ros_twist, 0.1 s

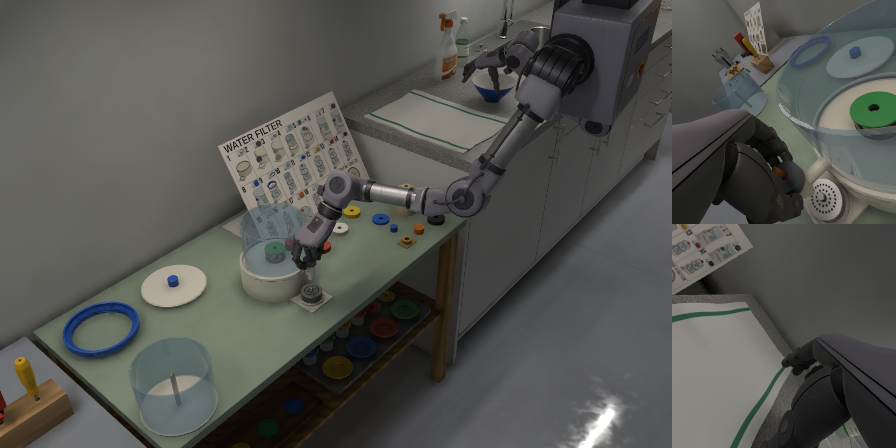R 443 -351 315, 19 -25 -95, 98 7 18, 96, tips 15 -12 123, 26 105 124, 5 106 125, -16 106 122, -40 102 103. L 502 557 141, 0 -1 -100, -32 -95 1, 34, tips 15 -23 124, 23 -72 125, 5 -72 126, -12 -42 57, -28 -40 51. Base. Camera -386 1679 1245, 48 -67 -57, -82 -56 -3

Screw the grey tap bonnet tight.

right_twist: {linear: {x: 0.000, y: 0.000, z: 0.000}, angular: {x: 0.00, y: 0.00, z: 0.00}}
right_gripper: {position: 0.096}
right_thumb: {thumb_x: 0.000, thumb_y: 0.000, thumb_z: 0.000}
right_index: {index_x: 0.000, index_y: 0.000, index_z: 0.000}
right_middle: {middle_x: 0.000, middle_y: 0.000, middle_z: 0.000}
right_ring: {ring_x: 0.000, ring_y: 0.000, ring_z: 0.000}
right_little: {little_x: 0.000, little_y: 0.000, little_z: 0.000}
left_twist: {linear: {x: 0.000, y: 0.000, z: 0.000}, angular: {x: -0.02, y: 0.01, z: 1.89}}
left_gripper: {position: 0.039}
left_thumb: {thumb_x: 0.000, thumb_y: 0.000, thumb_z: 0.000}
left_index: {index_x: 0.000, index_y: 0.000, index_z: 0.000}
left_middle: {middle_x: 0.000, middle_y: 0.000, middle_z: 0.000}
left_ring: {ring_x: -0.001, ring_y: 0.003, ring_z: 0.021}
left_little: {little_x: 0.000, little_y: 0.000, little_z: 0.000}
cmd_vel: {linear: {x: 0.000, y: 0.000}, angular: {z: 0.00}}
